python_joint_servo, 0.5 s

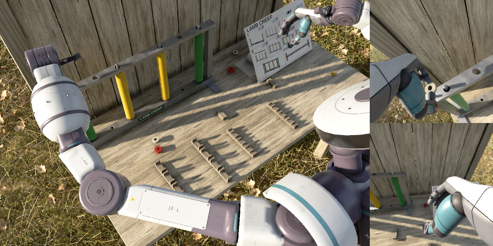R joints 83 83 -36 127 72 -70 78, 641 -360 433, 19 42 -88, 91 -41 0, 51, tips 22 22 153, 34 93 155, 9 93 155. L joints 115 46 -65 59 70 -72 9, 968 474 415, 1 0 -100, -100 1 -1, 12, tips 24 -35 133, 26 -79 135, 9 -55 79. Torso joints 425. Base. Camera -29 573 1326, 51 -33 -80, -58 -82 -4
right.servo_j([1.444, 1.456, -0.630, 2.217, 1.263, -1.223, 1.355])
right.gripper.move(0.051)
right.move_thumb(0.022, 0.022, 0.153)
right.move_index(0.034, 0.093, 0.155)
right.move_middle(0.009, 0.093, 0.155)
left.servo_j([2.015, 0.803, -1.127, 1.024, 1.216, -1.254, 0.157])
left.gripper.move(0.012)
left.move_thumb(0.024, -0.035, 0.133)
left.move_index(0.026, -0.079, 0.135)
left.move_middle(0.009, -0.055, 0.079)
torso.move(0.425)
base.move(0.000, 0.000, 0.000)

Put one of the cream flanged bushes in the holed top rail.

right.servo_j([1.444, 1.457, -0.630, 2.217, 1.263, -1.223, 1.355])
right.gripper.move(0.050)
right.move_thumb(0.021, 0.022, 0.153)
right.move_index(0.034, 0.094, 0.155)
right.move_middle(0.009, 0.094, 0.155)
left.servo_j([2.011, 0.802, -1.127, 1.038, 1.210, -1.256, 0.172])
left.gripper.move(0.000)
left.move_thumb(0.024, -0.042, 0.130)
left.move_index(0.027, -0.071, 0.132)
left.move_middle(0.009, -0.055, 0.080)
